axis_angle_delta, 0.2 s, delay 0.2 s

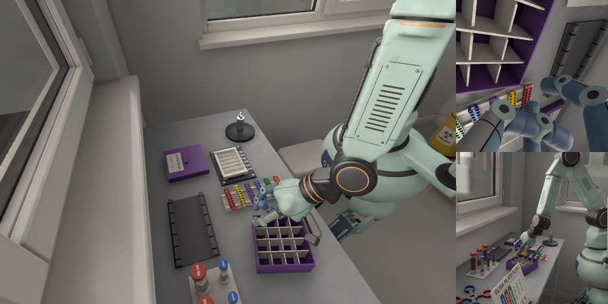R 394 110 87, 52 -29 -80, 70 -38 60, 29, tips 0 29 102, 17 9 146, -17 10 147. Base. Camera 565 369 595, -23 -68 -69, -95 32 -1

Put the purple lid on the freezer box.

position: 4.1 -8.3 0.0; rotation: -0.19 -0.12 -0.97 17.4; gripper: 2.9; thumb: 0.0 0.0 0.0; index: 0.0 0.0 0.0; middle: 0.0 0.0 0.0
